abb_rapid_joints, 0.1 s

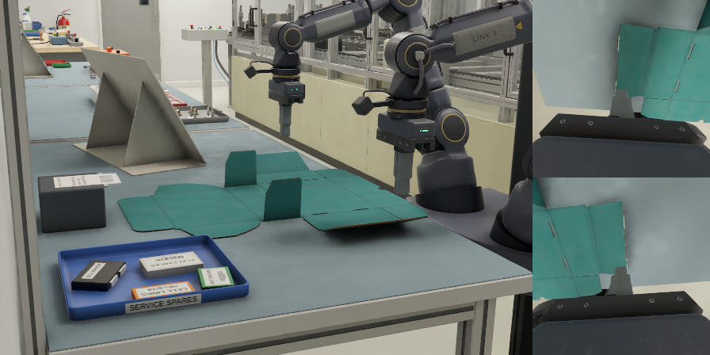R joints -1 11 -4 93 -20 75 3, 430 -304 88, 0 0 -100, -2 -100 0, 0. L joints -8 14 0 95 -21 75 12, 437 235 87, 0 0 -100, -2 -100 0, 0. Torso joints 389. Base. Camera 1065 1224 397, -35 -90 -25, -93 36 0
T_ROB_R: MoveAbsJ [-0.9,11.2,-4.5,93.4,-19.6,74.8,2.6], vmax, fine, tool0;
T_ROB_R: g_MoveTo 0.0;
T_ROB_L: MoveAbsJ [-7.6,14.1,-0.5,94.5,-20.6,74.6,12.2], vmax, fine, tool0;
T_ROB_L: g_MoveTo 0.0;
Set_torso [389.1];
Set_base [0.0,0.0,0.0];

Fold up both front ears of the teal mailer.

T_ROB_R: MoveAbsJ [-3.2,5.3,-3.3,103.6,-20.5,72.1,7.4], vmax, fine, tool0;
T_ROB_R: g_MoveTo 0.5;
T_ROB_L: MoveAbsJ [-10.4,8.9,0.8,104.3,-20.9,71.9,17.8], vmax, fine, tool0;
